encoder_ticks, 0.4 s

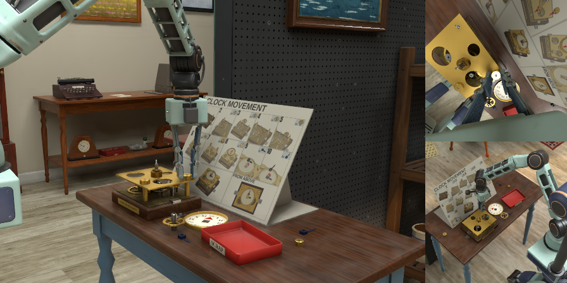R joints 17 46 42 97 -38 52 -33, 539 120 103, 0 0 -100, 96 -27 0, 23. Torso joints 331. Base. Camera -32 -847 395, 55 81 -19, 83 -56 1
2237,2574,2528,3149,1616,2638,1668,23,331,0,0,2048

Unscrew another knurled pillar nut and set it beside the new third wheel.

2310,2630,2647,3153,1503,2688,1153,19,331,0,0,2048
